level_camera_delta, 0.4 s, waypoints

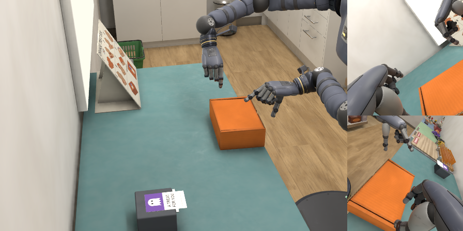R 141 790 1622, 11 99 0, 8 -1 -100, 24, tips 15 19 125, 15 73 126, 7 43 74, -10 40 66, -21 40 59. L 266 792 1417, -57 82 -5, 81 57 7, 72, tips 15 12 123, 15 -106 124, 6 -44 75, -10 -40 66, -21 -39 59. Base. Camera 952, -2 50 87, 100 4 0

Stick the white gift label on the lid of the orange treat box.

R500500500500500500481t501514498i501488498m500500495r501500496l501500497 L500500500500500500513t500499500i507500501m499464545r500500500l500500500 B500500500
